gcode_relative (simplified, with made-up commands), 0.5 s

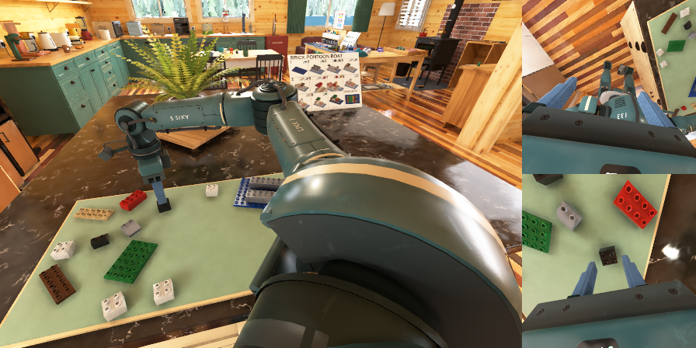R 518 -388 61, -1 0 -100, 80 -60 -1, 46. L 312 164 487, 0 0 -100, 0 -100 0, 110. Base. Head -64 35. Camera 68 -79 457, 36 -73 -57, -90 -44 0

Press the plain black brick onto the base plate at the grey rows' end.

T1 G91 G1 X0.1 Y0.3 Z-14.9
